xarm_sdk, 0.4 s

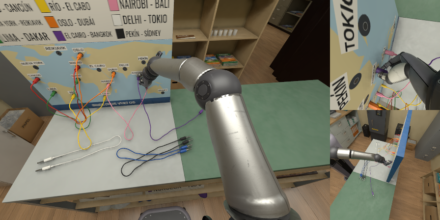R 705 68 218, 68 70 -22, -4 -27 -96, 1, tips 11 30 103, 13 51 106, 6 38 53, -8 36 47. Base. Head -6 49. Camera 127 -9 608, 66 -7 -75, -10 -99 0
arm.set_servo_cartesian([704.9, 68.2, 217.8, -102.8, -8.9, -41.8])
arm.set_gripper_position(15)
arm.move_thumb(11.1, 30.3, 103.2)
arm.move_index(12.9, 50.9, 105.5)
arm.move_middle(5.6, 37.8, 52.8)
arm.move_ring(-8.4, 35.9, 46.8)
base.move(0.0, 0.0, 0.0)
head.move(-5.7, 48.7)

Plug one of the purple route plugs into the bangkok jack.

arm.set_servo_cartesian([700.3, 67.3, 217.2, -102.3, -9.2, -42.2])
arm.set_gripper_position(0)
arm.move_thumb(12.9, 37.0, 101.4)
arm.move_index(14.0, 41.7, 103.5)
arm.move_middle(5.6, 37.8, 53.0)
arm.move_ring(-8.4, 35.8, 47.5)
base.move(0.1, 0.0, 0.0)
